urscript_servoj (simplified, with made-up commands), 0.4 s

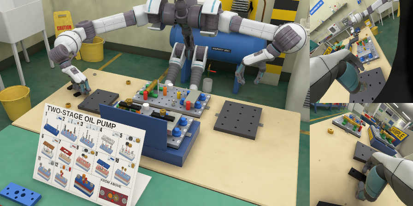R joints 107 58 -68 77 110 -73 -57, 817 -383 -1, 0 0 -100, 32 95 0, 20, tips 24 30 133, 25 86 134, 9 54 93. L joints 124 69 -70 79 120 -94 -64, 716 501 197, -1 1 -100, -17 99 1, 40, tips 21 -28 153, 33 -88 155, 9 -88 155. Torso joints 288. Base. Camera 2013 506 877, -78 -29 -55, -35 94 -1
right: servoj([1.8662, 1.0082, -1.1790, 1.3520, 1.9159, -1.2689, -1.0018])
right: rq_move(213)
right: set_thumb([0.024, 0.030, 0.133])
right: set_index([0.025, 0.086, 0.134])
right: set_middle([0.009, 0.054, 0.093])
left: servoj([2.1687, 1.2071, -1.2146, 1.3765, 2.0988, -1.6486, -1.1173])
left: rq_move(169)
left: set_thumb([0.021, -0.028, 0.153])
left: set_index([0.033, -0.088, 0.155])
left: set_middle([0.009, -0.088, 0.155])
set_torso([0.288])
set_base([0.000, 0.000, 0.0000])

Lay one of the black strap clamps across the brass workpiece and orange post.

right: servoj([1.8636, 1.0080, -1.1788, 1.3511, 1.9163, -1.2665, -1.0041])
right: rq_move(228)
right: set_thumb([0.023, 0.035, 0.133])
right: set_index([0.025, 0.082, 0.136])
left: set_thumb([0.022, -0.027, 0.153])
set_base([0.000, 0.000, -0.0002])
